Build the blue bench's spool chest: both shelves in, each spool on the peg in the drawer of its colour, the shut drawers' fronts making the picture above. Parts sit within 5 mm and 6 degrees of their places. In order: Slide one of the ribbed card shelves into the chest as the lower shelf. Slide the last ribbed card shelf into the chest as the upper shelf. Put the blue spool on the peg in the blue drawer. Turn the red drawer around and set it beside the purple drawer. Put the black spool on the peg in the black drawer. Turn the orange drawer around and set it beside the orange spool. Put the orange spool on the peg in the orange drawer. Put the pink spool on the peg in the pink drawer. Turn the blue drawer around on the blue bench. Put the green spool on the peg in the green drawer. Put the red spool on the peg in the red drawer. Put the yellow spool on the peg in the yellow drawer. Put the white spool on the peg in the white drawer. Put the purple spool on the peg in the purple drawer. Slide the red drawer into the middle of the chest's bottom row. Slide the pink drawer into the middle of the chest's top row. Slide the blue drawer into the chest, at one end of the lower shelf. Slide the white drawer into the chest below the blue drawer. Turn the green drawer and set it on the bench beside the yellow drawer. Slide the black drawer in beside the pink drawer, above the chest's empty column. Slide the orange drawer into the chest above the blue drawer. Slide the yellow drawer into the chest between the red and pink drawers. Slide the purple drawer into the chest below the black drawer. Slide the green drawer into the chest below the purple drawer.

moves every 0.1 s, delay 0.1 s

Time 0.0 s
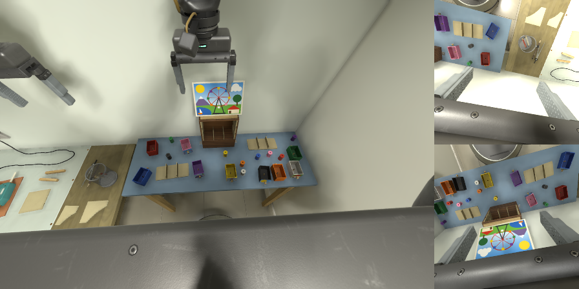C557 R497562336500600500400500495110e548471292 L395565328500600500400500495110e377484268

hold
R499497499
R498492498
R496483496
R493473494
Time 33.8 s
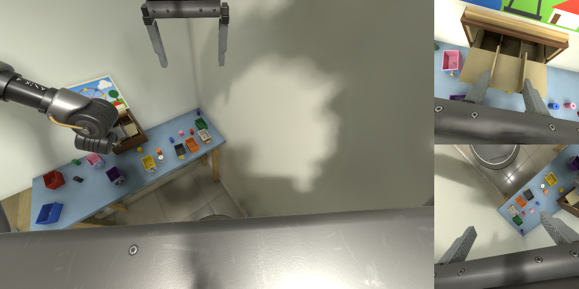C557 R492542332500600500400500495110e545467282 L399623345463571560585500553053e387526313

hold
L500500501
L499499503499500499500
L497499504
L497499504
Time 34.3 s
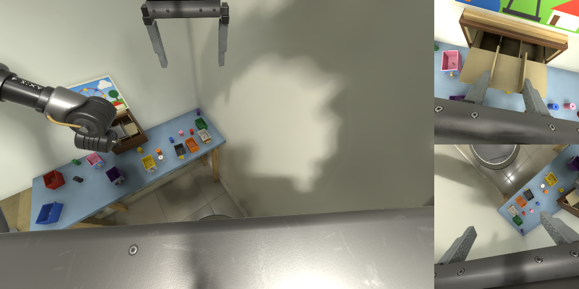C557 R492542332500600500400500495110e545467282 L399623346463572559585500553053e385526311

L497499504
L497499505
L498500505e489505494
L499500502
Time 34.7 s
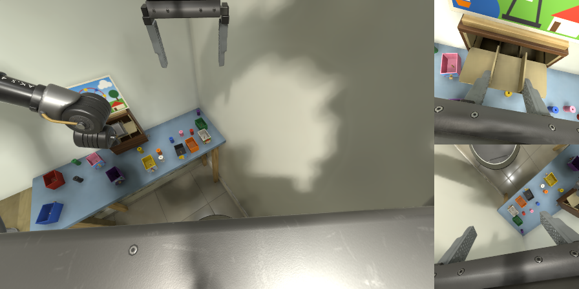C557 R492542332500600500400500495110e545467282 L398622348463572559585500553053e382526310

L499500500
hold
hold
L499500503
L496500506
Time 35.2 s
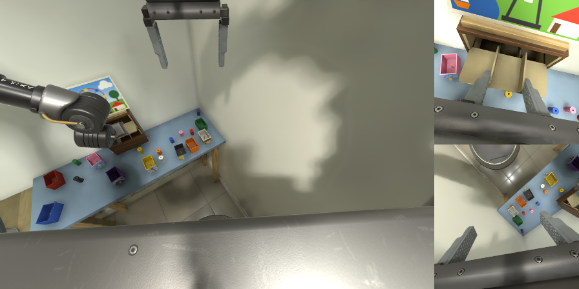C557 R492543332500600500400500495110e545467282 L397623348463572559585500553053e381528309

L493500510e485507489
L492500514e479513485
L491500516499500499500e480515485
L490500516e481515485
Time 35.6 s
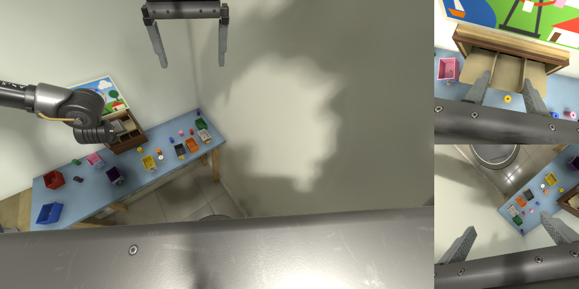C557 R492542332500600500400500495110e545467282 L395623352463572559585500553053e375531305

L491500515e486513489
L491500514e489511491
L493500512e491510492
L495500509e493509494
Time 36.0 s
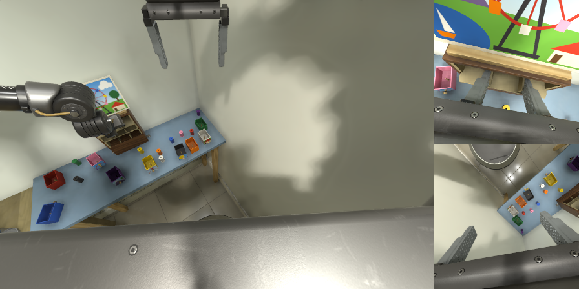C557 R492543332500600500400500495110e545467282 L391623359463573558585500553053e369536301

L497500506
L498500504
hold
hold
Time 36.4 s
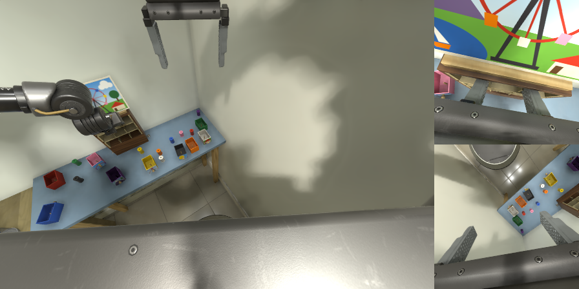C557 R492543332500600500400500495110e545467282 L389623361463573558585500553053e368539299

hold
L500501501
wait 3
L500500500500500500500
hold
hold
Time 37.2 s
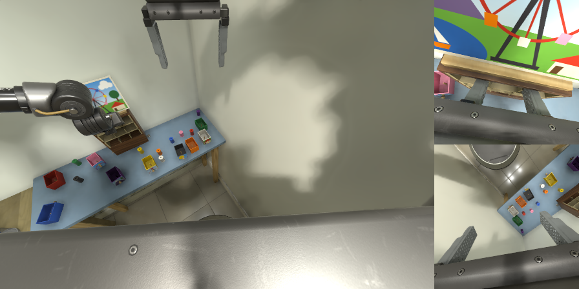C557 R492543332500600500400500495110e545467282 L389623362463572558584500553053e368539300

hold
L500500500500500500514
hold
hold
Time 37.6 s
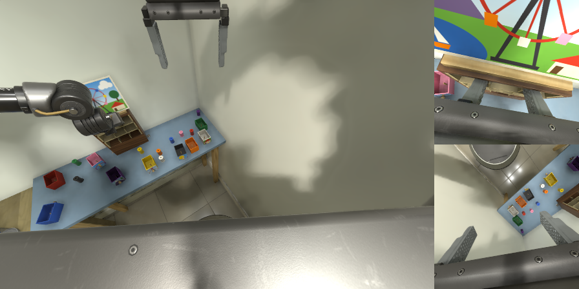C557 R492543332500600500400500495110e545467282 L389623361463572558585500553065e368539299

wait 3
L502500497
L506500493499501500500
L512501488499502499500
L518503485498503498495
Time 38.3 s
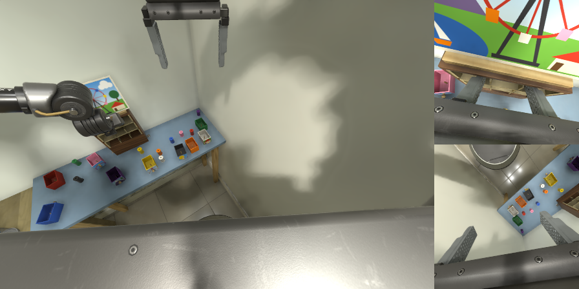C557 R492543332500600500400500495110e545467282 L391623359464573558585500553067e368538300

L527509488494507497500
L535515495490511495488
L542523504485516493500
L546527512481520493493e512507513
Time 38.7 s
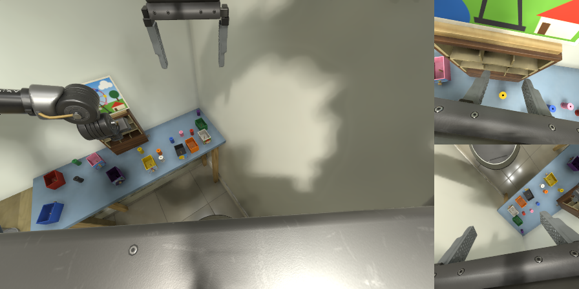C557 R492543332500600500400500495110e545467282 L403628356475581553591500542055e371541303

L547528516480522493500e521506521
L548528517479522494493e529510527
L548528515479522496500e540512533
L546527515479522498495
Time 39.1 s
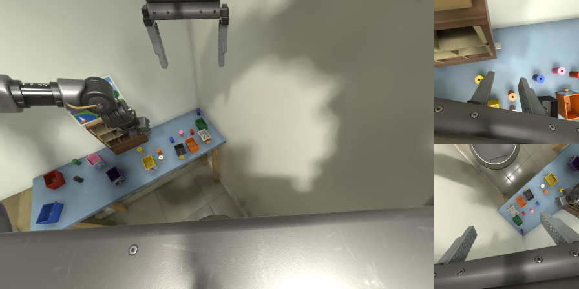C557 R492543332500600500400500495110e545467282 L424641362496595530599500511041e384545315

L540525513481520500500
L534520511484517501500
L523514507488512501500
L514508504493508501500
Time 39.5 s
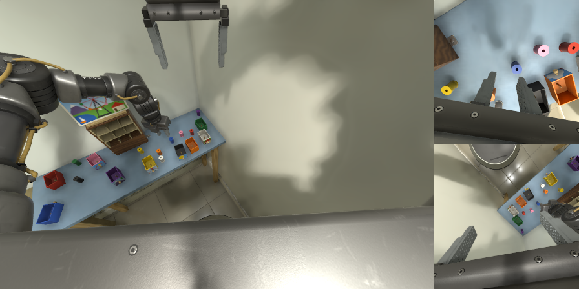C557 R492543332500600500400500495110e545467282 L440651367501600504598500482036e406550326

L506503502
L502501500499501500497
L500500499500500500497
hold
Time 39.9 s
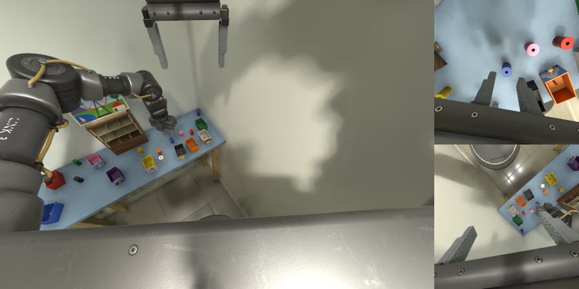C557 R492543332500600500400500495110e545467282 L443653368500600499597499477034e409551327

hold
hold
L500505500
L499511500
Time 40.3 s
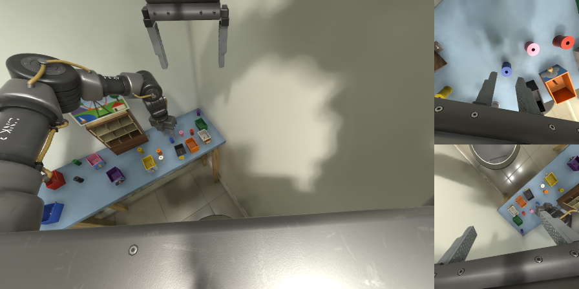C557 R492543332500600500400500495110e545467282 L443653368500600500597500478033e409552327

L500518501
L500521501
L500518500
L500511500500500500486
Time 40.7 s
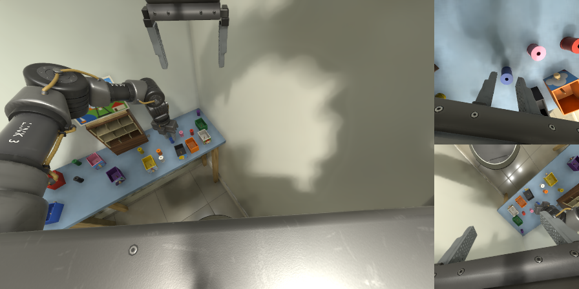C557 R492543332500600500400500495110e545467282 L442661368500600500597500478033e411556328

L501506500
hold
L500500500
hold
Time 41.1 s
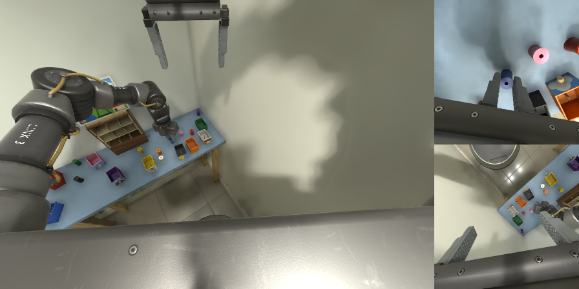C557 R492543332500600500400500495110e545467282 L443663368500600499597500478021e412558328

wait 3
L500496500
L500491500
L499484498500499500500
L496478494500497500500
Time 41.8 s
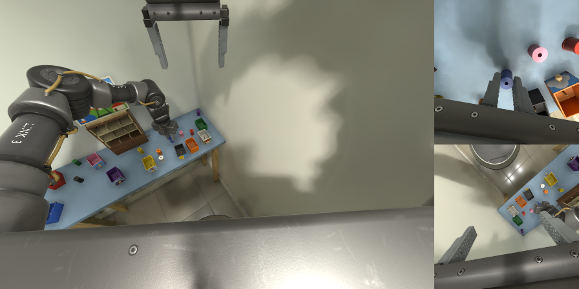C557 R492543332500600500400500495110e545467282 L443660368500600500598500478021e411557328

L491477487500494500500
L485479479500490500500
L478485468500485500500
L474490461500481500500
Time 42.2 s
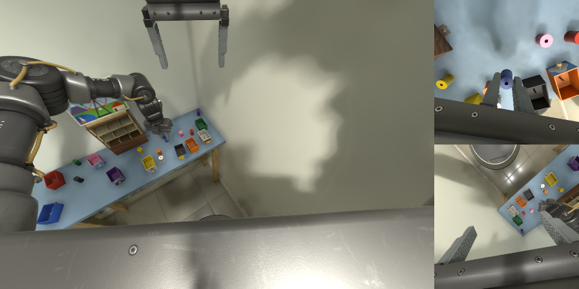C557 R492543332500600500400500495110e545467282 L438651361500600500599500490021e402551325

L471493457499479500500e457493476
L470492458499479500500
L468493459499479500500
L466495462499479500500
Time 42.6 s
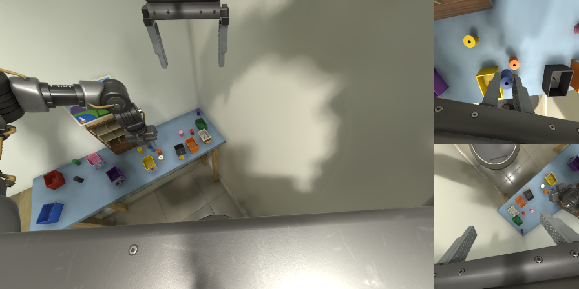C557 R492543332500600500400500495110e545467282 L423647341500600500597500524021e379547311

L462497466500479500500
L459499468500479500500
L457500470499479500500
L456500471499479500500e468499457
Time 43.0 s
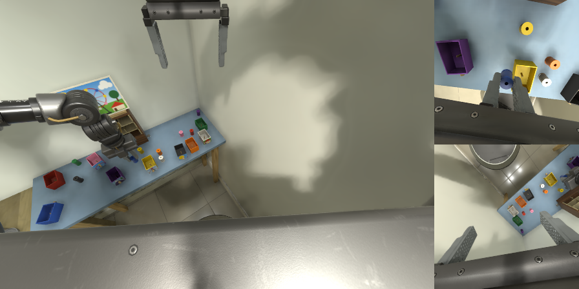C557 R492543332500600500400500495110e545467282 L405646327500600500584500554021e363548295

L457500472500480500500e472499456
L456500471500479500500e475502453
L456500471500479500500e478504452
L456500471500479500500e480503450
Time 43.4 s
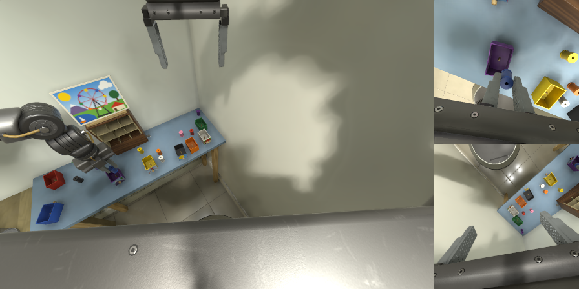C557 R492542332500600500400500495110e545467282 L386646315501600500564499577021e351548274

L456499472500479500500
L456500472499479501500
L457500472499480501500
L458501470500479500500
